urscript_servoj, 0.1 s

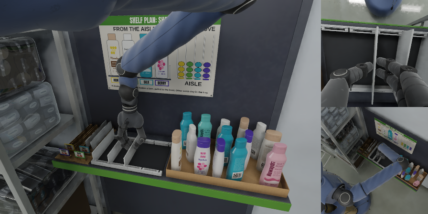R joints 93 26 -125 101 -55 -3 73, 713 -110 62, 0 3 -100, 0 100 3, 6, tips 0 -15 176, 15 14 178, -15 14 178. Torso joints 911. Base. Camera 59 -416 605, 87 22 -45, 24 -97 -2
servoj([1.6191, 0.4532, -2.1759, 1.7650, -0.9604, -0.0560, 1.2787])
rq_move(244)
set_thumb([0.000, -0.015, 0.176])
set_index([0.015, 0.014, 0.178])
set_middle([-0.015, 0.014, 0.178])
set_torso([0.911])
set_base([0.000, 0.000, 0.0000])

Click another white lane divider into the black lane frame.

servoj([1.6196, 0.4534, -2.1758, 1.7643, -0.9608, -0.0551, 1.2780])
rq_move(239)
set_thumb([0.000, -0.016, 0.176])
set_index([0.015, 0.016, 0.178])
set_middle([-0.015, 0.016, 0.178])
set_base([0.000, 0.000, -0.0002])
